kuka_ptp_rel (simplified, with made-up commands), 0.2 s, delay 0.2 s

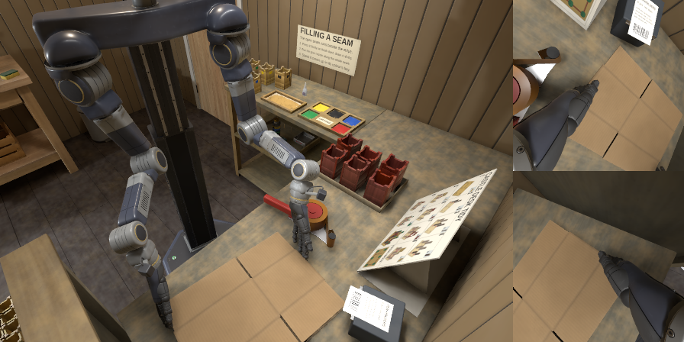R joints -49 18 71 84 3 -73 59, 502 -167 75, 23 74 -63, 35 -66 -66, 28, tips 55 104 74, 26 141 100, 4 153 102, -17 145 97, -40 123 85. L joints 36 14 -32 77 37 -70 72, 513 142 92, 17 -89 -43, -39 -46 80, 29, tips 55 -104 75, 27 -141 100, 4 -153 102, -18 -145 98, -40 -121 87. Torso joints 744. Base. Camera 925 -156 862, -65 34 -67, 49 87 -3

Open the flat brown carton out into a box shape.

R: PTP_REL {A1 0.80, A2 0.02, A3 -0.02, A4 -0.05, A5 0.21, A6 -0.22, A7 -0.77}
R: GRIP(28.3)
L: PTP_REL {A1 0.31, A2 0.48, A3 0.23, A4 -0.47, A5 0.28, A6 -0.57, A7 -0.79}
L: GRIP(28.7)
